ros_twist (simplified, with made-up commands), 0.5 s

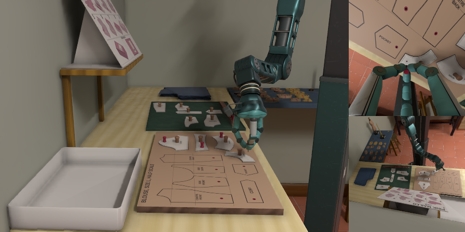R 66 432 72, 0 0 -100, 58 -82 0, 5, tips 0 -12 151, 9 5 152, -10 6 151. Base. Camera -304 1450 455, 52 -81 -27, -84 -54 0

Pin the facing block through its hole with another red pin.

twist: {linear: {x: 0.000, y: -0.003, z: -0.047}, angular: {x: 0.00, y: 0.00, z: 0.00}}
gripper: {position: 0.000}
thumb: {thumb_x: 0.000, thumb_y: 0.000, thumb_z: 0.000}
index: {index_x: 0.000, index_y: 0.000, index_z: 0.000}
middle: {middle_x: 0.000, middle_y: 0.000, middle_z: 0.000}
cmd_vel: {linear: {x: 0.000, y: 0.000}, angular: {z: 0.000}}
